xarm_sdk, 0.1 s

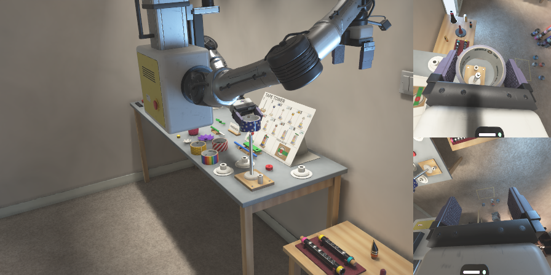R 387 -472 607, 0 0 -100, 0 -100 0, 94. L 340 30 298, 2 -89 -45, -100 -2 -1, 89. Base. Camera -429 -1286 834, 36 85 -37, 91 -41 -7
right.set_servo_cartesian([387.1, -472.5, 607.4, 180.0, 0.0, 0.1])
right.set_gripper_position(850)
left.set_servo_cartesian([339.6, 29.8, 298.3, -179.2, -63.0, -89.4])
left.set_gripper_position(803)
base.move(0.0, 0.0, 0.0)

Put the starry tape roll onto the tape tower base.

left.set_servo_cartesian([339.5, 29.9, 267.2, -179.4, -63.0, -89.3])
left.set_gripper_position(760)
base.move(-0.1, 0.0, 0.0)
